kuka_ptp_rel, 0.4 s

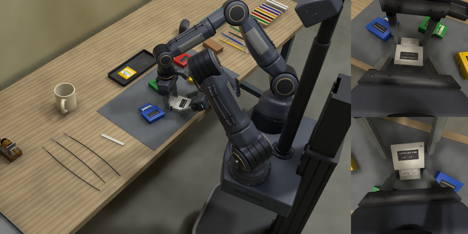R joints -15 50 14 82 -25 72 37, 462 -21 24, -21 -1 -98, -9 100 0, 75. L joints -30 50 28 126 75 -72 139, 398 -26 26, 75 7 -65, 9 -100 -1, 97. Torso joints 458. Base. Camera -41 1227 1340, 25 -64 -73, -91 -42 6

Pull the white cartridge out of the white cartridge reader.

R: PTP_REL {A1 -0.07, A2 0.10, A3 -0.25, A4 0.58, A5 -0.32, A6 -0.85, A7 0.23}
R: GRIP(46.5)
L: PTP_REL {A1 0.37, A2 0.30, A3 -0.23, A4 0.33, A5 -1.03, A6 0.54, A7 0.52}
L: GRIP(67.9)
